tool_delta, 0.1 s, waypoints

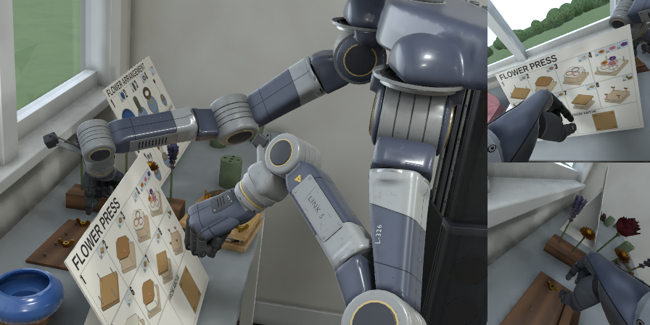R -287 666 1343, -15 99 2, 12 0 99, 11, tips 15 28 124, 15 66 125, 7 43 74, -10 40 66, -21 39 59. L -16 554 978, -5 97 25, 98 0 19, 0, tips 14 -38 125, 16 -55 126, 6 -43 74, -10 -40 66, -22 -39 60. Base. Camera 730, 3 37 93, 100 -9 0

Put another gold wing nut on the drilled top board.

R503499511500500500499t500500500i500500500m500500500r500501499l501500499 L501500500500501501500t500500500i500500500m500500500l500500500 B500501500
